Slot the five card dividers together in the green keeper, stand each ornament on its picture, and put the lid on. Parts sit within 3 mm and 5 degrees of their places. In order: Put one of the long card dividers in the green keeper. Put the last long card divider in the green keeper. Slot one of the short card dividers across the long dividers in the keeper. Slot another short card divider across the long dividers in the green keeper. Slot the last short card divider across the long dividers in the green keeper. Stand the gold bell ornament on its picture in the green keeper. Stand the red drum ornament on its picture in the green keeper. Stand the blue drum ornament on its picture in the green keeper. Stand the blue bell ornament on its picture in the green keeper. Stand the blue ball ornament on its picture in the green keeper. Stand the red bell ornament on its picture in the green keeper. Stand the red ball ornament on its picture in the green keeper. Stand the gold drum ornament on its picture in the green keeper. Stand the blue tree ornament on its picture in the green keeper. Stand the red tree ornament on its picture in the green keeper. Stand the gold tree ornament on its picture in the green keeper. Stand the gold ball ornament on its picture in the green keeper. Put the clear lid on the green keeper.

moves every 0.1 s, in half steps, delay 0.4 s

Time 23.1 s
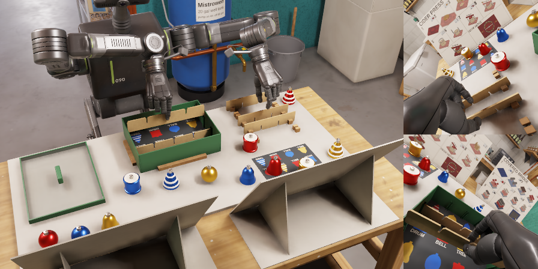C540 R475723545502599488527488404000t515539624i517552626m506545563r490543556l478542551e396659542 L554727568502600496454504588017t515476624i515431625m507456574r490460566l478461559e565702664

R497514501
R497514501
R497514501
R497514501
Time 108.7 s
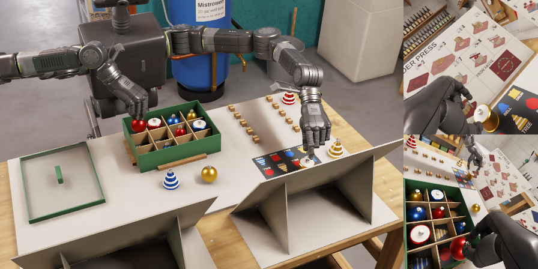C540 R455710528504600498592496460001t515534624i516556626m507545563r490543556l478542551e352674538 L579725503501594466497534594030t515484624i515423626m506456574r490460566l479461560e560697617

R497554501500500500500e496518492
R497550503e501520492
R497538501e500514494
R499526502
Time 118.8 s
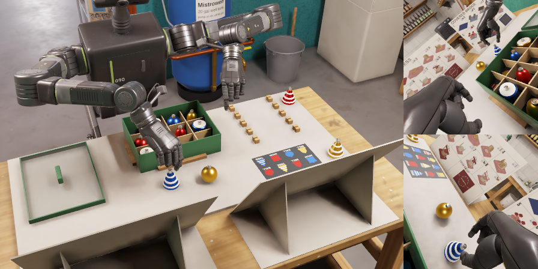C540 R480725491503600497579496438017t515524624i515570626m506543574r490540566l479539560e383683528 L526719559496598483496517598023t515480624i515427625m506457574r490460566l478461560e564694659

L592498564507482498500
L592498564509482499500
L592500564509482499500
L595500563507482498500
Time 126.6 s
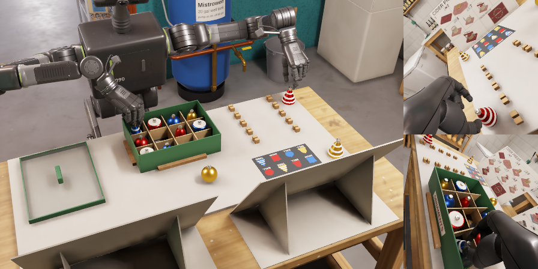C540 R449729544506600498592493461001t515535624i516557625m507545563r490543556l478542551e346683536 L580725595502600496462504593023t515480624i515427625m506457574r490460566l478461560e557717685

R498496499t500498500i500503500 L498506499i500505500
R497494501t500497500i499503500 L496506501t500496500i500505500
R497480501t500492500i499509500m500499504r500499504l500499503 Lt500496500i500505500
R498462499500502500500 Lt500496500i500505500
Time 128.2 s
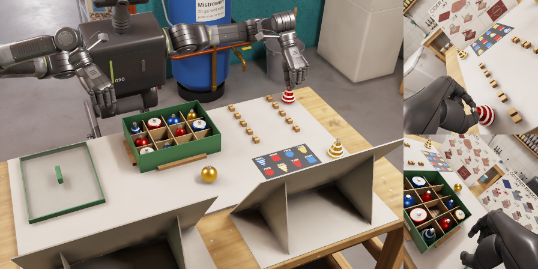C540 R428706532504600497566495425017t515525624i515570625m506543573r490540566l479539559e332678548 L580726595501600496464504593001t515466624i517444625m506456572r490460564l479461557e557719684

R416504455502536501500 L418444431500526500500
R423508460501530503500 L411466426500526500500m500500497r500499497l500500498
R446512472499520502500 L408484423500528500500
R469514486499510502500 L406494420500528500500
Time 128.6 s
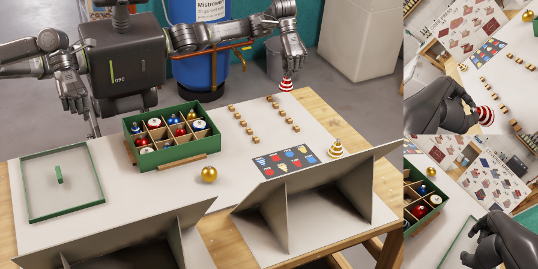C540 R411706524503600496543495410016t515525624i515570625m506543574r490540566l479540559e323683554 L573710588501600496475505597001t515466624i516444625m506456568r490460560l479460554e561708676

R489510496500504500500 L404498420498528499500m500500497r499499498l500499499
L404498420498528499500e502448437
L406498420499528502500
L406496420499528502500m500499499r500498499l500499499
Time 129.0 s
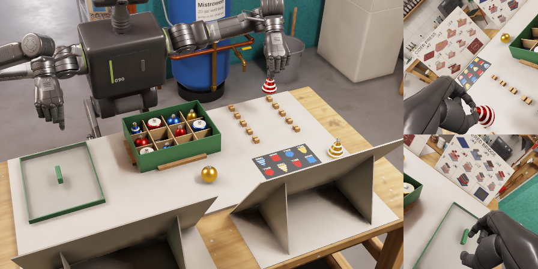C540 R400708518502600496530496405016t515525624i515570625m506543574r490540566l479540559e319688556 L557706575500600496491504600001t515466624i516444625m506456566r490459558l479460552e563700668

L406498420499528502500
L404498422498528499500e484454415
L406498420498526499500
L409500424498524499500
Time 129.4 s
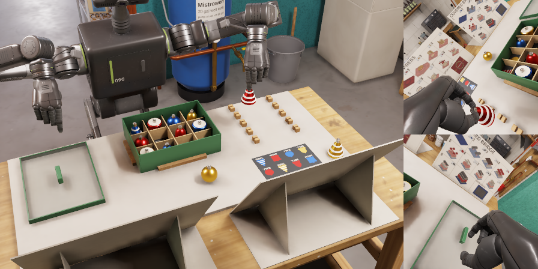C540 R399709517501600496529496404016t515525624i515570625m506543574r490540566l479540559e318689557 L536706557499600496513504599001t515466624i516444625m506456563r490458556l478459551e564687651

L416502430497520501500
L423506439497516501500
L448510460499512502500e479488449
L471514478
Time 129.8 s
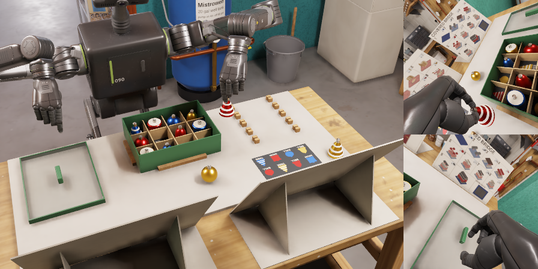C540 R399709517501600496529496404016t515525624i515570625m506543574r490540566l479540559e318689557 L520706543499600496529504596002t515466624i516444625m506455563r490457556l478458551e561681638

L492508493498502499500
R501496503
hold
hold
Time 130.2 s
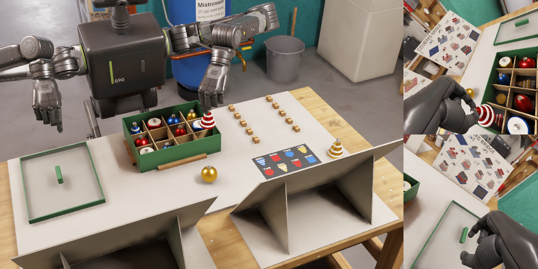C540 R399709517501600496529496404016t515525624i515570625m506543574r490540566l479540559e318689557 L506708531498600497539504592002t515466624i516444625m506455563r490457556l478458551e555677622

hold
Lt502491498i501508498
hold
R503496503 L503498503
hold
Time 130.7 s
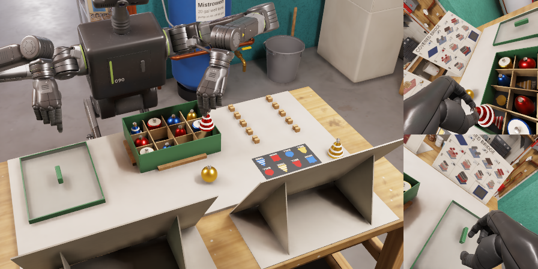C540 R399709517502600496529496404016t515525624i515570625m506543574r490540566l479540559e318689557 L506709531499600496539504592002t515466624i516444625m506455563r490457556l478458551e555677621

hold
hold
L499520504497500501500
L498540506495500503500
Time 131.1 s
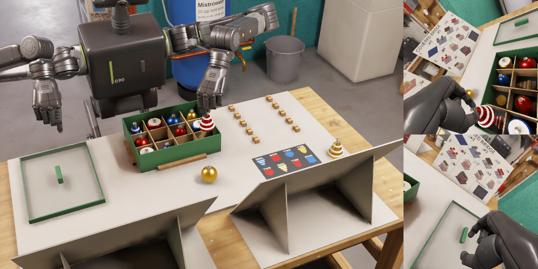C540 R399709517502600496529496404016t515525624i515570625m506543574r490540566l479540559e318689557 L506709531499600496539504592001t516466624i516443626m506455563r490457556l478458551e555677622

L500556506495500503500
L501556503
L499556502
L499550502e504514499
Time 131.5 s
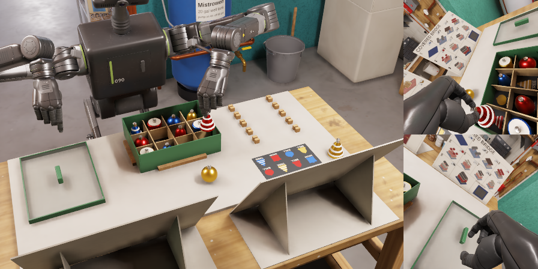C540 R399709517502600496529496404016t515525624i515570625m506543574r490540566l479540559e318689557 L506710531498600495539505592001t516465624i516443626m506455563r490457556l478458551e556677622

L501538503e504510501
R499498504 L501526503e502504501
L499516502e501508496
L499512502e501504498
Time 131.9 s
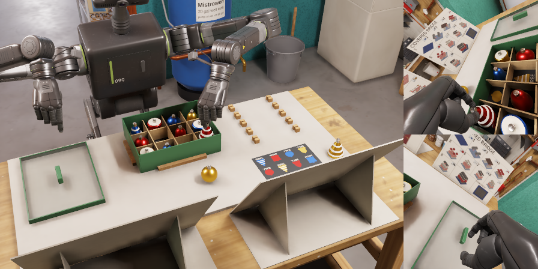C540 R400709517502600496529496404016t515525624i515570625m506543574r490540566l479540559e318689557 L506723531497600493539507592001t516465624i516443626m506455563r490457556l478458551e559684623

L499508502
hold
hold
R518498502497504501500t500496500i500503500 L501500503t500494499i501507498
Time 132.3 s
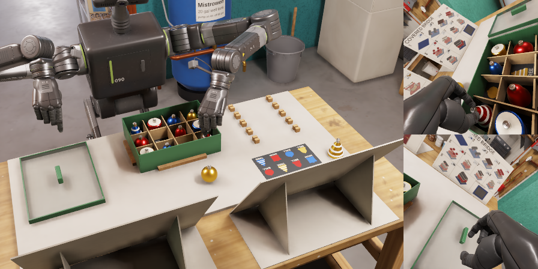C540 R399709518502600496529496404016t515525624i515570625m506543574r490540566l479540559e318689557 L506728531497600493539508592001t516465624i516443626m506455563r490457556l478458551e559685623

R537498502496508501500t500492500i500508500 L501502503t500498499i500502499
R567498501493516502500e554444463 Lt500501500i500499500
R586498501489522501500 Lt500501500i500499500
R605496501487530500500 L501498503t500502500i500498500
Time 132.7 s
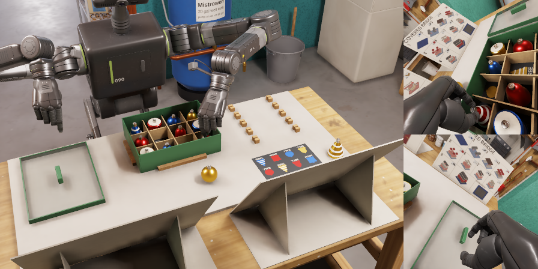C540 R399709517502600496529496404017t515525624i515570625m506543574r490540566l479540559e319688556 L506729531497600493539508592001t516466624i516443626m506455563r490457556l478458551e559685623

R611498501485532499500 L501494503t501502500i500498500
R613498502485534501500 L499478502t500506500i499493500m500500502r500501501l500501501
R613500502483536501500e658434468 L504462501t500509500i499489500r500501502
R613502502483536501500e664432489 L530450499500490500500t499506500m500501507r500502506l500501504
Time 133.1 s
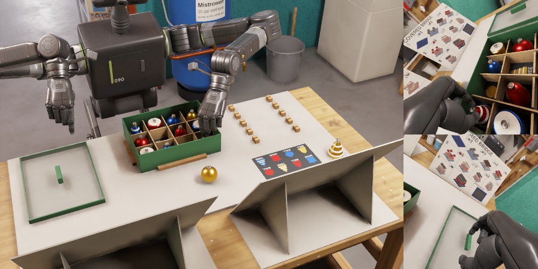C540 R411709517500600492520492402028t515517624i515577625m506543574r490540566l479540559e328679550 L506729531497600493539507592004t515467624i516442626m506455563r490457556l478458551e559685623

R613508502484536499500e665436510 L562450497500480500500m500501504r500501504
R611518503484534499500e666446528 L592462495500472500500i500499499m500501507r500501507l501501506
R604534503485532501500e662474526 L610480492500468500500m500500505
R582550502487528500500 L617490490500464500500m500500505r500501503l501501504
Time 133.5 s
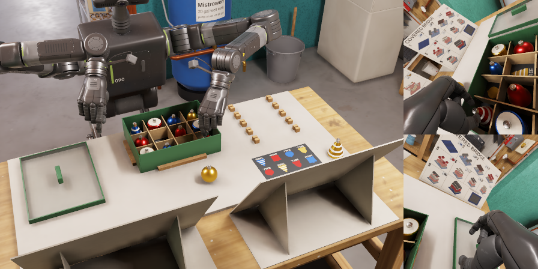C540 R435709516496598481494481402028t515517624i515578625m506543574r490540566l479540559e364662541 L507725531497600493539507592015t516474624i515433626m506455565r490458557l478459552e559683624

R557562500489524501500 L617494490503460499500r500500502
R525556500492516499500 L615496490503460499500e503500511
R508538501 L613496489501458498500e501498509
R499518502499502497500 L615494490500458500500e501500504
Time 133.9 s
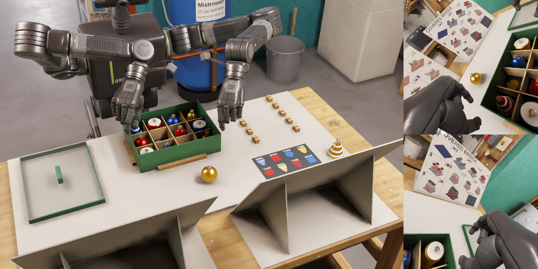C540 R454713516490596473474472408028t515517624i515578625m506543574r490540566l479540559e389655544 L523719530498600493523507597017t515476624i515430625m506457572r490459564l478461558e560683628

L614498492501458498500e499502496
L617498490501458498500e497500484
L615498490501458498500e495498477
L613496489500460500500e492498472
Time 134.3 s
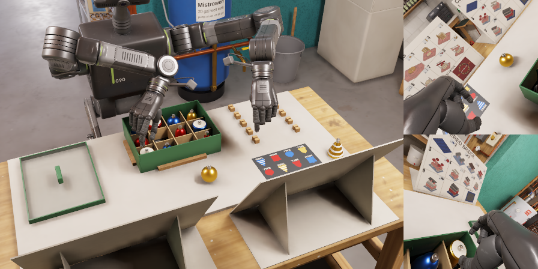C540 R462723515487594469463466413028t515517624i515578625m506543574r490540566l479540559e404660544 L547718528500600494496506600017t515476624i515430625m506457574r490460566l479461559e561684631

R496496501 L613496491500460500500e490498465
L614502492501462498500e487500456
L615504490501464498500
L604512490501468498500
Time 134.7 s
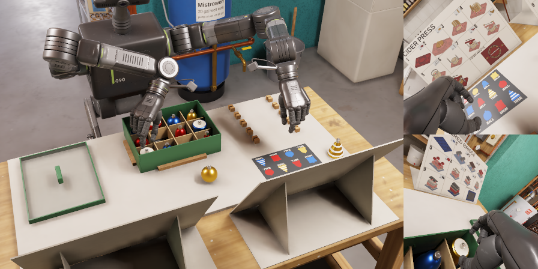C540 R462724516487594469463467413028t515517624i515578625m506543574r490540566l479540559e404660544 L573719525501600495465505593017t515476624i515430625m506457574r490459566l479461559e560684628

L587518491501472498500
L557522494501482498500
L527522496501490498500
L506514500
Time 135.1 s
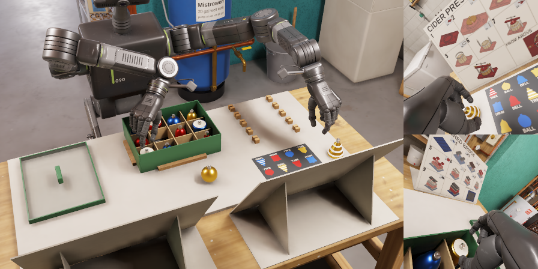C540 R462724516487594469463467413028t515517624i515578625m506543574r490540566l479540559e404660544 L593719524502600496445505583017t515476624i515430625m506457574r490459566l479461559e558684621

hold
hold
hold
hold
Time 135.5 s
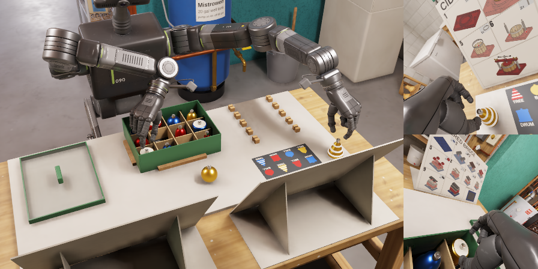C540 R462724515487594469463467413028t515517624i515578625m506543574r490540566l479540559e404660544 L607724522503600497433504574017t515476624i515430625m506457574r490459566l479461559e556687613

hold
L496496501
R496498501 L494496500
L494494500
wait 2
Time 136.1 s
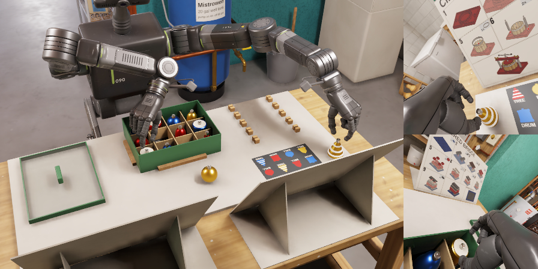C540 R462724516487594469463467413028t515517624i515578625m506543574r490540566l479540559e404660544 L607725522503600497433504574017t515476624i515430625m506457574r490459566l479461559e556687613

hold
R497514501t500502500i500498500
R497530501t500505500i500495500
R497536501499500502500 L496498501
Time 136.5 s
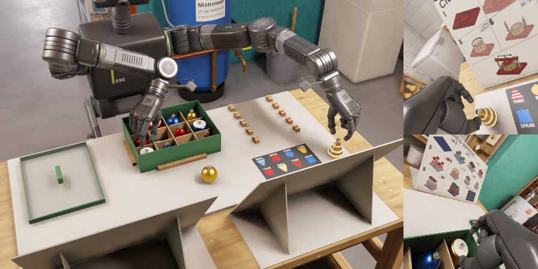C540 R462724515487594469463467413028t515517624i515578625m506543574r490540566l479540559e403660544 L606724522503600497433504574017t515476624i515430625m506457574r490459566l479461559e556687613

R497526501t500504500i500495500
R497514501t500503500i500495500
R497506501t500503500i499495500 L497496503
Rt500502501i499495500
R499500502t501502501i500495500
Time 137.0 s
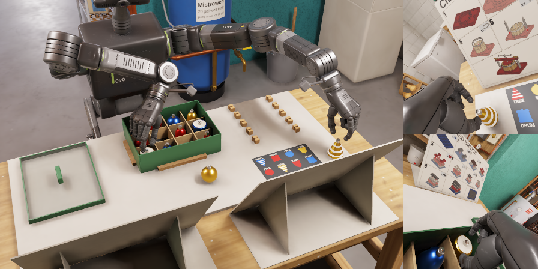C540 R462729515487594469463466413023t515521624i515574625m506543574r490540566l479540559e405662543 L606724522503600497433504574017t515476624i515430625m506457574r490459566l479461559e556687613

Rt501500500i501498499
R497500501t501504499i501494499m500500498r500500499l500500499
Rt501507498i501491498m500500497r500500497l500500497
R497498501m500500497
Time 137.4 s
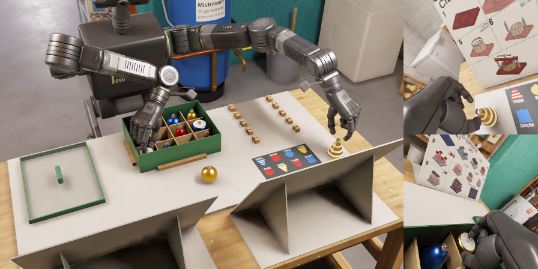C540 R462731515486594469463466413016t514524624i515569626m506543574r490540566l479540559e406663542 L606724522503600497433504574017t515476624i515430625m506457574r490459566l479461559e556687613

R497494501t501508499i501490498m500500497r500500497
R497492501t501507499i501492498m500500497r500500497l501501498
R497492501t501504499i500495499m500500497l501501498
Ri500496499m500500497r500501498l500501498
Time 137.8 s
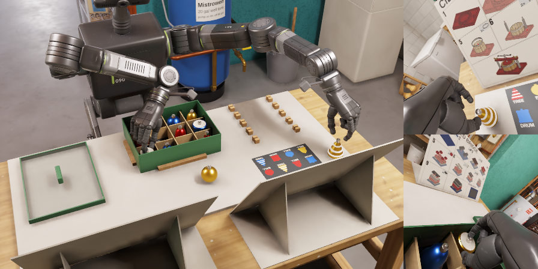C540 R462731515486594469463466413015t515525624i515568626m506543573r490540564l479540558e406663542 L606724522503600497433504574017t515476624i515430625m506457574r490459566l479461559e556687613

Rm500501498
hold
hold
R497502501499500497500
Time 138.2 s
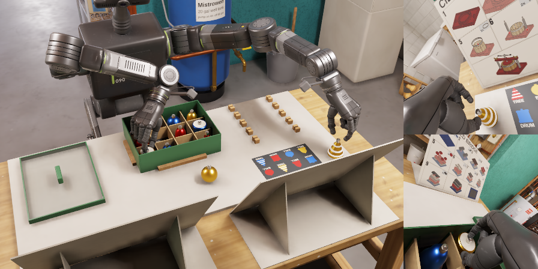C540 R462730515486594469463466413015t515524624i515567625m506543568r490540561l479540555e406663542 L606724522503600497433504574017t515476624i515430625m506457574r490459566l479461559e556687613

R497504503499500496500
R497504503
hold
hold
hold
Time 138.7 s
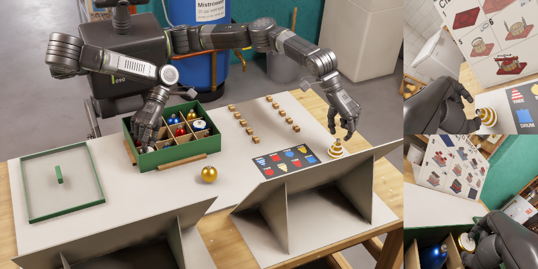C540 R462731516487594469463466414016t515525624i515567625m506544567r490541560l478541554e405663542 L606724522503600497433504574017t515476624i515430625m506457574r490459566l479461559e556687613

R499498502t501505500i501494499m500500501l501499501
R499496504t501506499i501493498m500500499l501500500
R499498504t501507499i501492498r500501499l500500499
R499502502i501491498m500500498r500501498l500501498
Rm500500498r500501498
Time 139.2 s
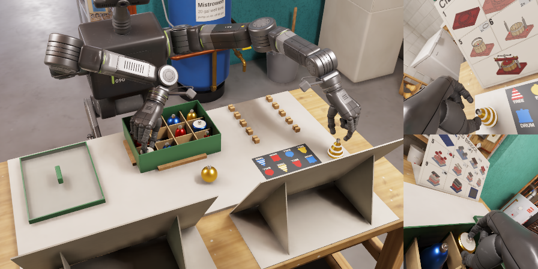C540 R462731516488594469463467413015t515525624i515568625m506544567r490541560l478541554e405663542 L606724522503600497433504574017t515476624i515430625m506457574r490459566l479461559e556687613

Rt502508498i501490498r500501498
Rm500501498r500501498l500500499
hold
Rt502507499
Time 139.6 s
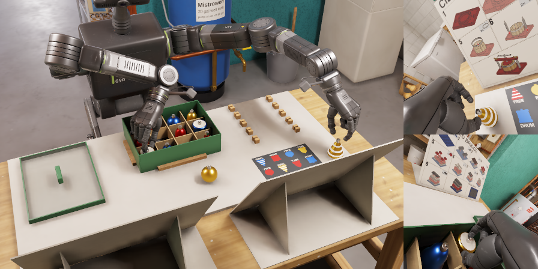C540 R462731516488594469463467413015t514526624i515568625m506544566r490542559l478541553e405663542 L606724522503600497433504574017t515476624i515430625m506457574r490459566l479461559e556687613

Rt501503499i501495499 L496504501t500495500i500503500
R499502502t501500500i501500500m500499501r500500501 L495514503
Rt500499500i500501500 L495522503t500495500i500503500
Rt500498500i500501500 L497520503t500496500i500503500
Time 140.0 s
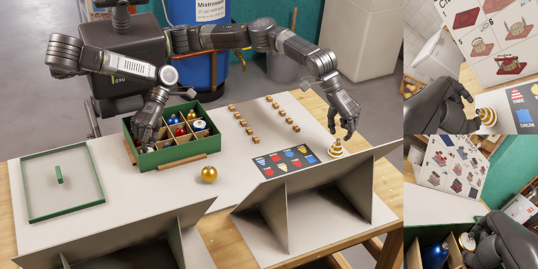C540 R462731516488594469463467413015t514527624i515568625m506545563r490543557l478541552e405664542 L606724522503600497433504574017t515476624i515430625m506457574r490459566l479461559e556687613

R497500503t501496500i500501500 L497514501t500496500i500503500
R497498503t501495501i500502500 L497506501t500496500i500503500
R497488503t501493501i500502500 Lt500496500i500503500
R499474502t501492501 Lt500496500i500503500
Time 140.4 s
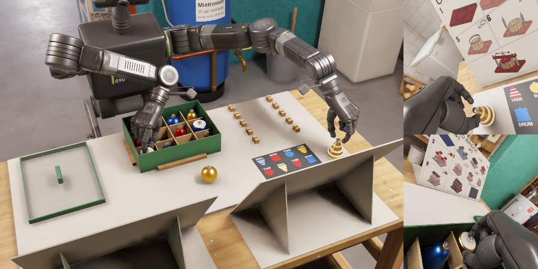C540 R462731516488594469463467413015t513527624i515571626m506544564r490543557l478541552e406664542 L606728522503600497433504574011t515470624i516433625m506457574r490459566l479461559e556688614

R497448503501500498500t500492500 L497496503t500496500i500504500
R491422501503496499500 Lt500496500i500504500
R473408499507490498500t500499500m500500503r500499502l501499502 Lt500496500i500504500
R448408499511484499500t500502500m500500506r500498504l501497503 Lt500498499i500502499
